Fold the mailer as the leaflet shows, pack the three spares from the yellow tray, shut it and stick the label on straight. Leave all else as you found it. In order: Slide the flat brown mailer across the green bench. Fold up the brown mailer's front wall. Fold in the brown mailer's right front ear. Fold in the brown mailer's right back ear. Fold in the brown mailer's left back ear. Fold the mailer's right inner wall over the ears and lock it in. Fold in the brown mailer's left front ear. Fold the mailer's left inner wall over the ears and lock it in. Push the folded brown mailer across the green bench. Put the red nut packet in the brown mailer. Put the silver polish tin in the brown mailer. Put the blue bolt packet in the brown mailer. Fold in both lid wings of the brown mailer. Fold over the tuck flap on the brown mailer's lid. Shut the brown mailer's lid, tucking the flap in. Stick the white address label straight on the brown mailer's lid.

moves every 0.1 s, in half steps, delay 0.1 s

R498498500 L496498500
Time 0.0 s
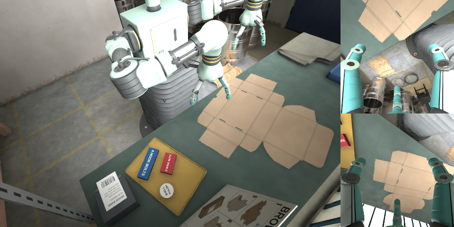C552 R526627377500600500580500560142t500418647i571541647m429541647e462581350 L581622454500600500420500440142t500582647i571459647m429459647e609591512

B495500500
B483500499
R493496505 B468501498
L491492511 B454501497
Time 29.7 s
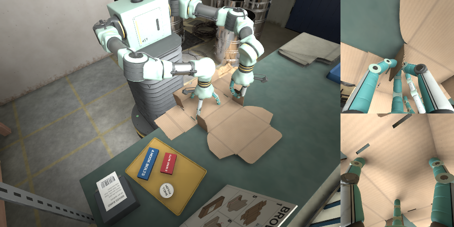C552 R526674399500600500540500592142t500417646i572541646m429541647e458598388 L567663404499600494511494401000t500507646i509497647m495498645e573607478

L470486535488500495500
Ri492496503 L468490537488498499500i464518468
Rt500514504 L466496537486494501500
Rt500515504 L464502538486492503500
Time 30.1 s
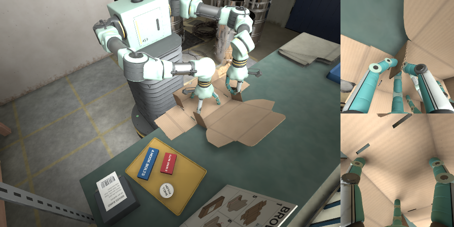C552 R526674399500600500540500592142t500417646i572541646m429541647e458598388 L563662409502599486512486402000t500507646i510499647m495499645e577609486

L462508534485488504500
Ri492495504 L462516532487484507500
Rt500515505 L463522528487480507500
Ri491495504m501494501 L463528524487476509500
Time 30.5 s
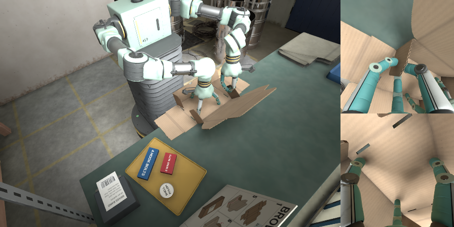C552 R526674399500600500540500592142t500417646i572542646m429542647e458598388 L559663414503597477520477405000t500507646i511501647m495499645e580614493

L464534520487474511500
L466540517489474511500
Rm502494502 L472546513491478511500
Ri491495504 L479550508495482510500
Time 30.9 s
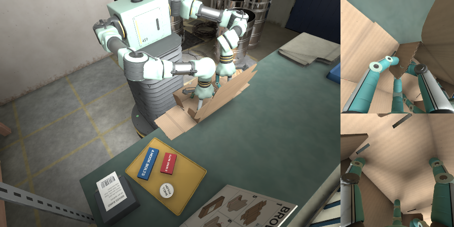C552 R526674399500600500540500592142t500417646i571541647m428541646e459598389 L554667416504595469534470411001t500507646i513504646m496499645e581621497

L485542504
hold
R496536504506500505500 L496522498501500506500i461512470
hold
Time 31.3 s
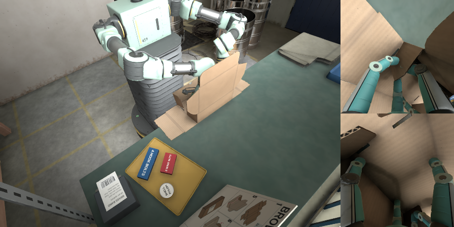C552 R526674399500600500540500592142t500417646i571541647m428541646e459598389 L553670417504595468539469414001t500507646i512504646m495499645e580623498

Rm503494502
Ri491494503
R496520502504500502500t500513502i490494501m509494501
R496492502502502500500t500514501i489493500m512494501
R494450501502502496500t500513500
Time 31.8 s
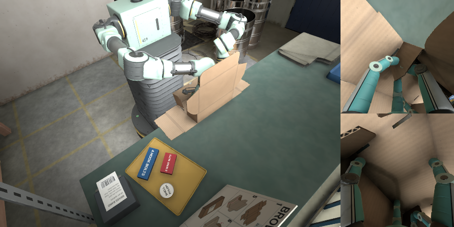C552 R525674399499600500539500592142t500420646i568540646m430539645e459598389 L553670417504595468539469414001t500507646i512504645m495499645e581623498

R490404499505504492500t500513500i489493500m513493501
R486368499507508489500t500507500i490494500m511494500
R478358496510510485500t500506500i490494500m510495500
R464380494516514482500t500505500i489494500m510494500
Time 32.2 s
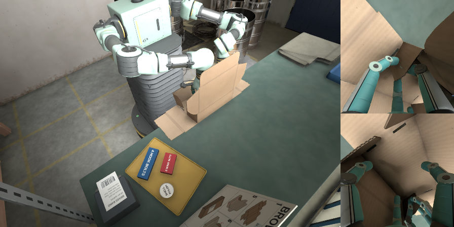C552 R524657399505600503542495590111t500434647i554531647m446531647e452588386 L553670417504595468539469414000t500507646i512504645m495499645e581623498

R449416489521518474500t500505500i496498500m504498500
R435452487525522468500t500507500i496498500m504498500
R427476486528524465500t500508500i497498500m504498500 L496522500
R423486488528526465500t500501500i498499500m502499500
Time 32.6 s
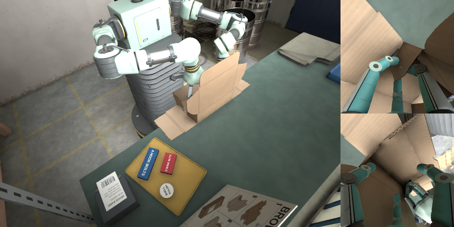C552 R515646398522597514550477583097t500442647i548528647m452528647e433588378 L553670417504595468539469413000t500507646i512504645m495499645e581623498

R423490488528526465500t500509500i483490498m517490498
R423494490528524465500t500501500i499499500m502499500
R420502492528524463500t500503500
R416512495528524463500t500501500e342568509
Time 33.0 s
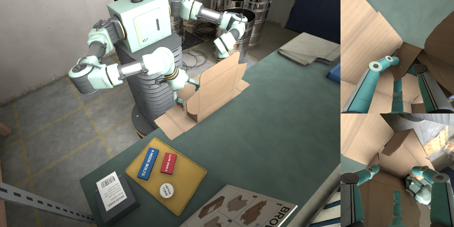C552 R503644396544587523554454571085t500446647i542524647m458524647e408599375 L553670417504595468539469414001t500507646i512504645m495499645e581623498

R412522497528524465500t500501500e341570523 Le496520502
R409532501528524465500e337568537
R405544502528524465500e340568551
R403552504528526465500
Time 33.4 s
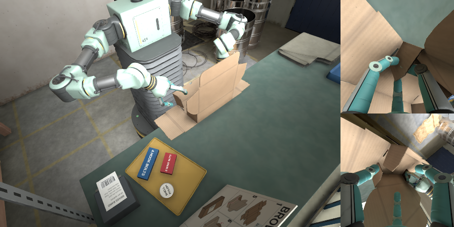C552 R489649396564571528551433554089t500447647i546526647m455526647e381610379 L553670417504595468539469414001t500507646i512504645m495499645e580624498

R397560505526526465500
R395570505526524465500
R393580505523522468500
R393588503521520472500
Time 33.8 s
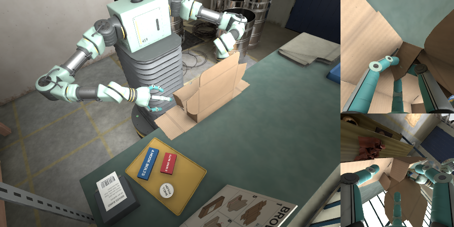C552 R472659397580553528542417536089t500447647i546526647m455526647e357617393 L552670417504595468539469414001t500507646i512504645m495499645e580624498

R397592501519518476500
R407588500514516479500
R438562499
hold
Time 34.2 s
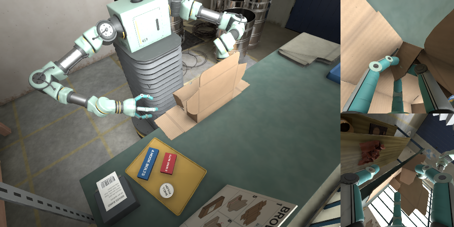C552 R457673397588540525534409525089t500447647i546526647m455526647e346618403 L552670417504595468539469414001t500507646i512504645m495499645e580624498

hold
hold
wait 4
R502500500
hold
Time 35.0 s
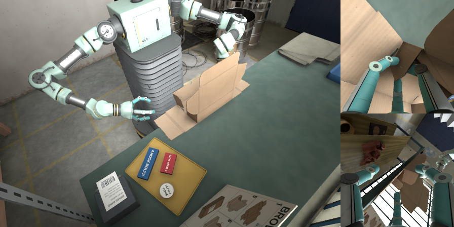C552 R456674397589539524533409524089t500447647i546526647m455526647e345618403 L552670416504595468539469414001t500507646i512504645m495499645e580624498

hold
R502498500
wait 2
R502504500
R500528498
R499556494
R499578492
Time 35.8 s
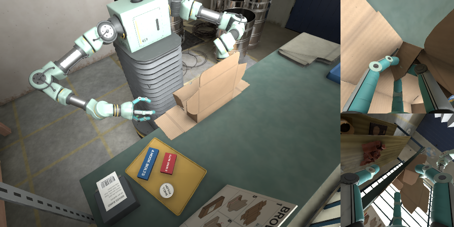C552 R456677396589539524533409525089t500447647i546526647m455526647e346621403 L552670417504595468539469414001t500507646i512504645m495499645e580624498

R499584488
R510568479
R521542470
R530512463
